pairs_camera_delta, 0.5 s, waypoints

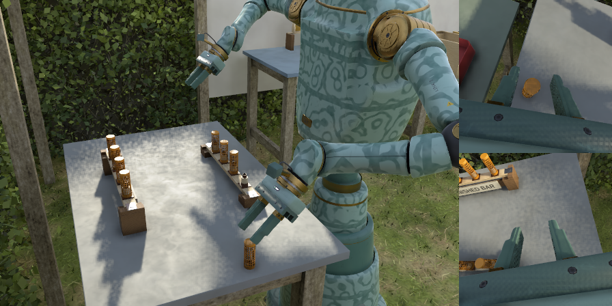R -130 -240 1506, -67 74 -4, -46 -37 81, 38. L 45 168 947, -66 75 2, -43 -40 81, 46. Base. Camera 661, 0 -90 -44

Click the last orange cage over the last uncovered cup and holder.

R: position x=+0 y=+0 z=+0 | L: position x=-1 y=+41 z=+20 | base forward=+0 left=+0 turn_left=+0.0
